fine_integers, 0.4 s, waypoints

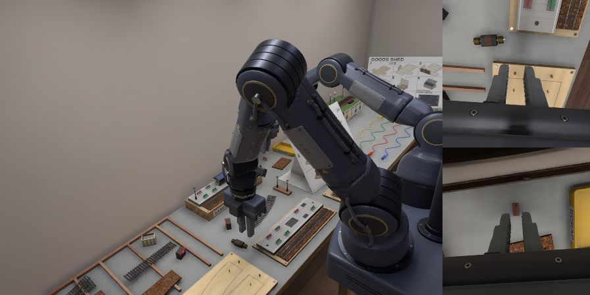R 674 -185 55, 14 -1 -99, -1 -100 0, 14. L 353 274 101, 0 0 -100, -100 -5 0, 19. Base. Camera -146 753 720, 68 -57 -46, -68 -73 -10
67364,-18513,5500,31289,-125,2222,1420,35291,27392,10141,22721,-21694,-70,1927,0,0,0

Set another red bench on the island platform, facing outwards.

67506,-18410,1858,31289,-132,2221,1420,35299,27406,10129,22724,-21697,-75,1927,-5,7,-1
